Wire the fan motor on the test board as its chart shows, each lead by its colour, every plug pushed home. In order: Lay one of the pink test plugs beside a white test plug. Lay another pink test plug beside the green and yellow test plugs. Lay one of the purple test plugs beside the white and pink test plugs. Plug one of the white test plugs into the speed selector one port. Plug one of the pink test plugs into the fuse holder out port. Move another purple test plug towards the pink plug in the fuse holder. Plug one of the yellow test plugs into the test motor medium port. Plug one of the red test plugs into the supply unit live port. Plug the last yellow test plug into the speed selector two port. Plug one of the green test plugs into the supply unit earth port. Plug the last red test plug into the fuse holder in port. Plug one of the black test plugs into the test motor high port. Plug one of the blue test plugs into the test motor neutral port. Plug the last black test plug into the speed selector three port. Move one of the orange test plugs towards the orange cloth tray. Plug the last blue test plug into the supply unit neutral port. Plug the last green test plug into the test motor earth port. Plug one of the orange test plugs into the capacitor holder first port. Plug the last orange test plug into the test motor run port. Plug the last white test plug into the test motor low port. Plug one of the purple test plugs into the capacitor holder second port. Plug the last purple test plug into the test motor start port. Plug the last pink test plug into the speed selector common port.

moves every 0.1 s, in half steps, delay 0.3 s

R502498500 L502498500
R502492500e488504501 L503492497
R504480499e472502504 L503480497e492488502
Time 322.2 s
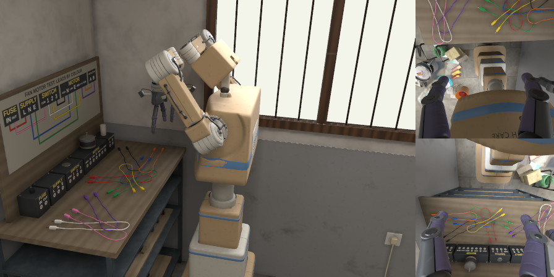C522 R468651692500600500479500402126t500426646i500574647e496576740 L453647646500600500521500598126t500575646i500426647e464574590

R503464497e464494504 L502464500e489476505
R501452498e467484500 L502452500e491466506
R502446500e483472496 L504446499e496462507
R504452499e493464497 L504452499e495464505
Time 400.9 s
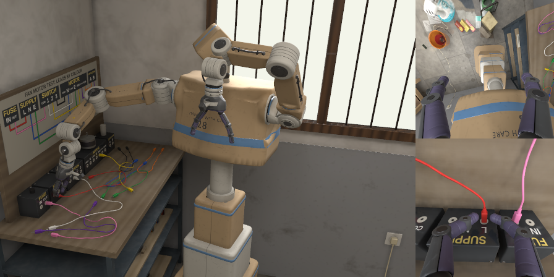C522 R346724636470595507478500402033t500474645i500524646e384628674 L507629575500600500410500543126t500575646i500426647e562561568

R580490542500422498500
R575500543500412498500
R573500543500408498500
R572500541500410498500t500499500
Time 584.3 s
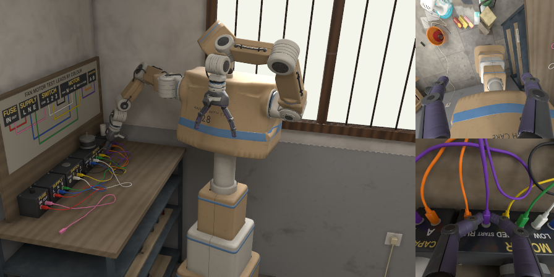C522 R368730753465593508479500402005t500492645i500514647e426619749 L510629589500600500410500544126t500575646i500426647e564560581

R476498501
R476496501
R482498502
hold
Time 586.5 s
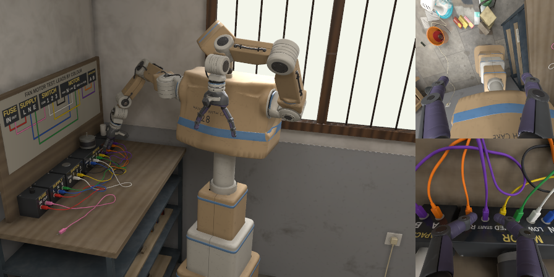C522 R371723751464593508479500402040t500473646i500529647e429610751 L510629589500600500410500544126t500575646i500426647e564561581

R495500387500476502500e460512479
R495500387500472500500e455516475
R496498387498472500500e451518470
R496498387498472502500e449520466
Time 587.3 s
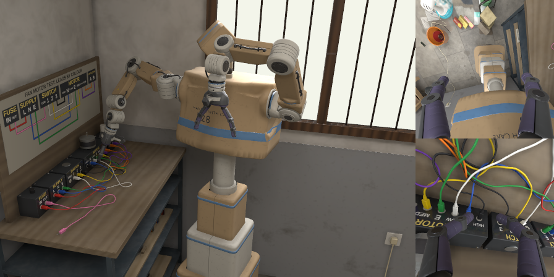C522 R371718703462592496511500401040t500472646i500528647e412613740 L510629589500600500410500544126t500575646i500426647e564561581

R495498385498470502500
R495500387498470500500
R496498389500472500500
R496498389500472502500
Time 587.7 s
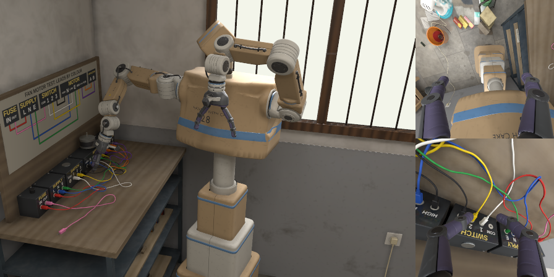C522 R369719677463592488533501406040t500472646i500528647e400617726 L510629589500600500410500544126t500575646i500426647e564561581

R494498387498470502500
R496498389498470502500
R496498387498470502500
R494498389500472502500e482508409
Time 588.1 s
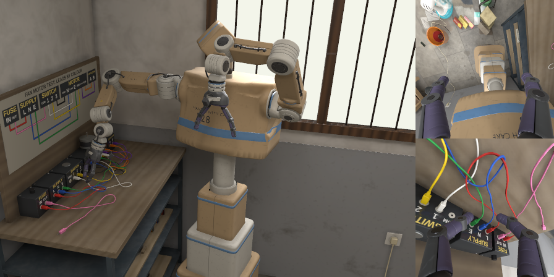C522 R367719652466592479553500415040t500472646i500528647e391621709 L510629589500600500410500544126t500575646i500426647e564561581

R494498389500472502500
R495496387498472502500
R496498389498472502500
R494498389498472502500
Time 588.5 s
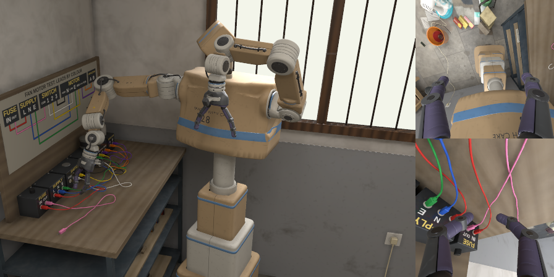C522 R366720626471591472571501429040t500472646i500528647e387624689 L510629589500600500410500544126t500575646i500426647e564560581

R495500387498474502500
R496504395498480502500
R498518423498488502500
R501530458
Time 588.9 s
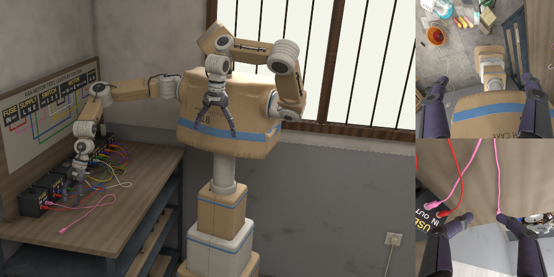C522 R364721601477591465584500446040t500472646i500528647e389627669 L510629589500600500410500544126t500575646i500426647e564560581

R502520486
R502504500500500500500
hold
hold
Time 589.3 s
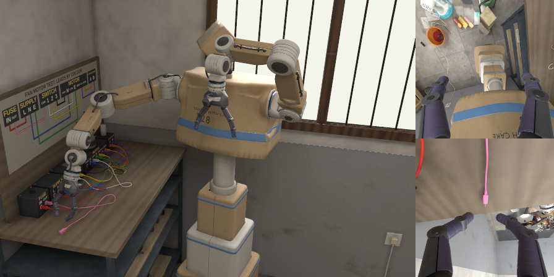C522 R363726586480591463588500453040t500472646i500528647e394632657 L510629589500600500410500544126t500575646i500426647e564560581

R504514504500498502500t500504500i500495500
R504532504500496502500
R503538506t500504500i500495500
R504536504500498500500t500504500i500495500
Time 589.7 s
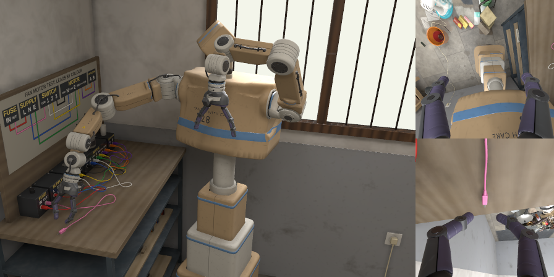C522 R363726586480591463588500453040t500472646i500528647e395633656 L510629589500600500410500544126t500575646i500426647e564560581

R504530504t500504500i500495500
R504522502t500504500i500495500
R504514502t500504500i500495500
R504504500t500504500i500495500
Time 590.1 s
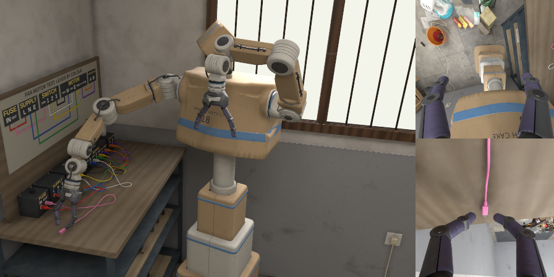C522 R363735587481591463589500455028t500478646i500522647e398639654 L510629589500600500410500544126t500575646i500426647e564560581

Rt500504500i500495500
Rt500504500
R502500504t500504500i500495500
Rt500504500i500495500
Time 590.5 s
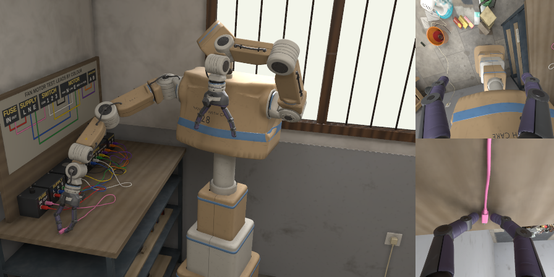C522 R363738586481591462589500455017t500483646i500516646e399641653 L510629589500600500410500544126t500575646i500426647e564560581

Rt500504500
Rt500501500i500499500
Rt500512494i500480490
Rt500524486i500464477
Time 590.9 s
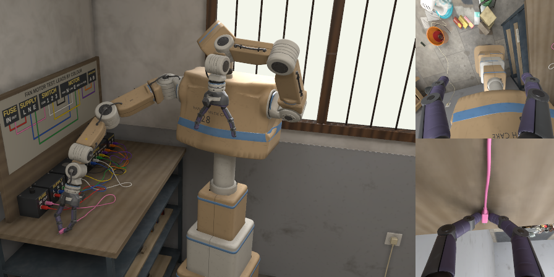C522 R363738586481590462589500455010t500487646i500513647e399641653 L510629589500600500410500544126t500575646i500426647e564560581

R504494504t500532479i500455465
R506470503t500530480i500456467
R506440505500502500500t500528483i500459470e476458513
R505418525500516500500t500522488i500465478e466438538
R504412551500532500500t500516492i500472485e463440560
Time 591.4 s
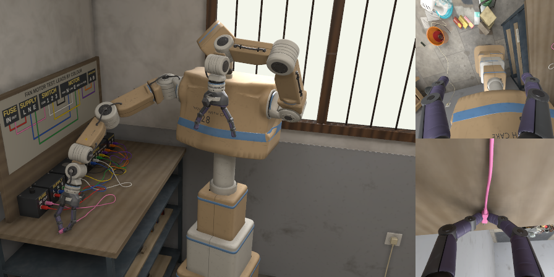C522 R363738587481591463589500455005t500490644i500511645e398639654 L510629589500600500410500544126t500575646i500426647e564560581

R503438581500544500500t500517492i500471484e470462571
R500470605500554500500t500521489i500467480e478478574
R502490613500556500500t500525486i500463476
R501494615500558500500t500528483i500459471
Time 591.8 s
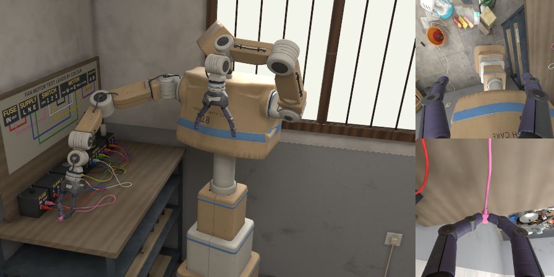C522 R363722594475590465581500441006t500489644i500511646e390628667 L510629589500600500410500544126t500575646i500426647e564560581

R500496613500556500500t500530481i500456467
R501498615500556500500
R502498613502556500500
R499496615502558500500
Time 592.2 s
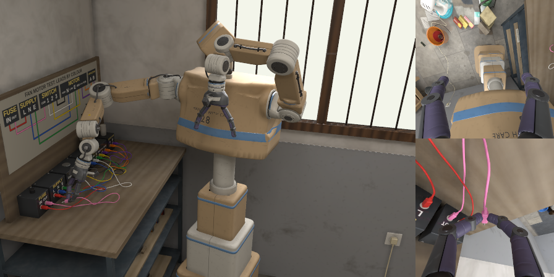C522 R363720619462590479549500413005t500489645i500511645e387626682 L510629589500600500410500544126t500575646i500426647e564561581

R500496613500558500500
R498500610500554500500
R492512610502544500500
R485526601502530500500t500528483i500459470
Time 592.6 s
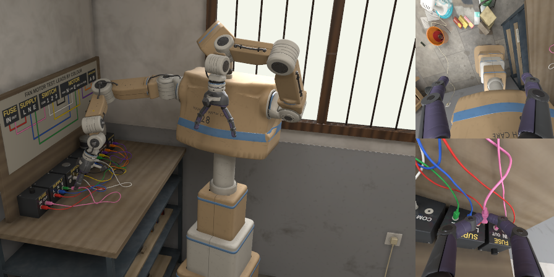C522 R362720644457590496509500400005t500489644i500511645e388625693 L510629589500600500410500544126t500575646i500426647e564561581

R480540568500516500500t500523487i500465478
R479544528t500517492i500472485
R487526507t500516492i500473486
R498504500t500520490i500469482
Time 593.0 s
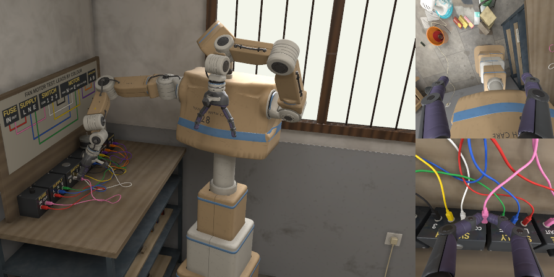C522 R359724667458590509480500402005t500489644i500511645e389625702 L510629589500600500410500544126t500575646i500426647e564561581

Rt500519490i500470482
R504496502t500513494i500478489
R502496502
R494496501500498500500
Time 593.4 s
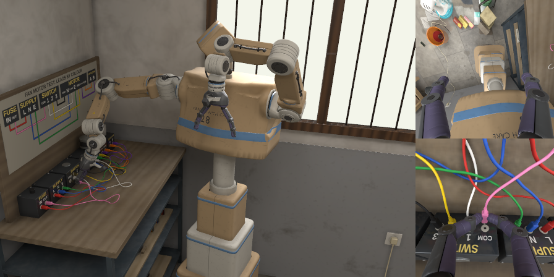C522 R356730669458590509479500402006t500489645i500511646e389626701 L510629589500600500410500544126t500575646i500426647e564561581

R484496500500496502500
R477496504
R477496506
R483496504
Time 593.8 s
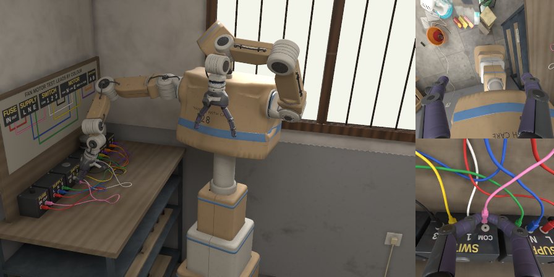C522 R355730669458590509480500402006t500488645i500511646e389626702 L510629589500600500410500544126t500575646i500426647e564561581

R489496505500500500500t500516492i500476487
R491498505t500519490i500471483
R489498505t500522488i500467480
R487498505t500525486i500463476e497496490
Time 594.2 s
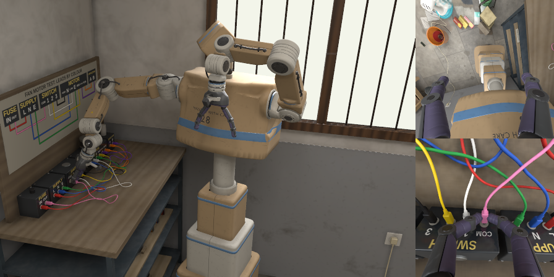C522 R351730669457590508481500402006t500489645i500511646e389626702 L510629589500600500410500544126t500575646i500426647e564561581

R485498506t500527483i500460471
R481498508t500530481i500456467
R481500508
hold
